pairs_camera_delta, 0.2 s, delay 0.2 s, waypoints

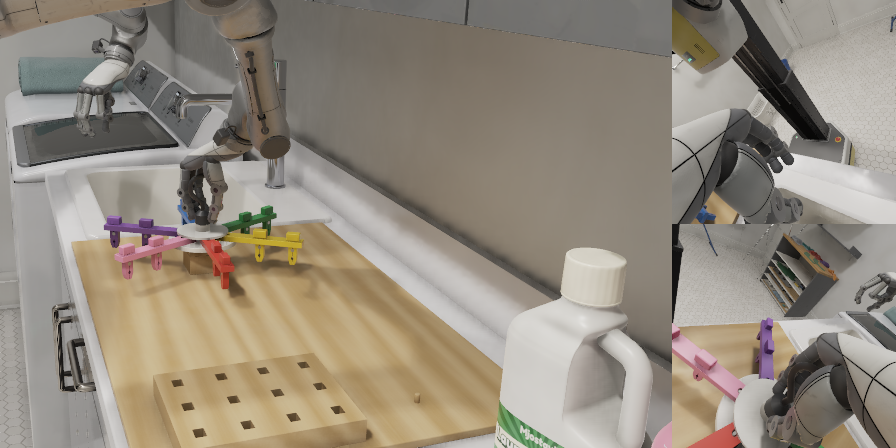R -235 -20 1462, -4 95 30, -83 -20 52, 23, tips 15 30 134, 25 69 136, 7 69 136, -11 69 132. L -517 -207 1791, -4 95 29, 37 -26 89, 38, tips 14 -23 134, 26 -77 136, 7 -77 136, -11 -43 71. Base. Camera 541, 4 -95 -30

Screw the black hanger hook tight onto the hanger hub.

R: position x=+0 y=+0 z=+1 grip=-16 thumb thumb_x=+0 thumb_y=+0 thumb_z=+0 index index_x=+0 index_y=-4 index_z=+0 middle middle_x=+0 middle_y=-4 middle_z=+0 ring ring_x=+0 ring_y=-5 ring_z=+0 | L: position x=+0 y=+0 z=+0 rotation rx=+0.4 ry=-0.4 rz=-0.3 grip=-1 thumb thumb_x=+0 thumb_y=+0 thumb_z=+0 index index_x=+0 index_y=+0 index_z=+0 middle middle_x=+0 middle_y=+1 middle_z=+0 ring ring_x=+0 ring_y=+0 ring_z=+0 | base forward=+0 left=+0 turn_left=+0.0
